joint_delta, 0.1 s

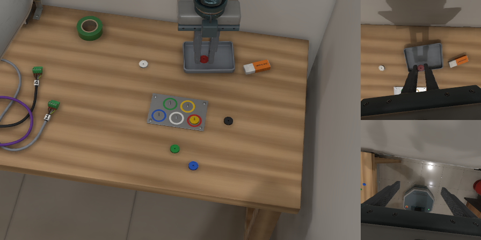R joints 113 5 -92 70 -69 98 -114, 634 53 295, 0 0 -100, 0 -100 0, 128. L joints 110 84 -117 80 94 -83 95, 476 723 42, -1 -1 -100, 99 17 -1, 20. Torso joints 619. Camera 516 -110 1152, -5 51 -86, 99 15 3

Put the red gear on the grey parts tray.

L491499498492499513494492
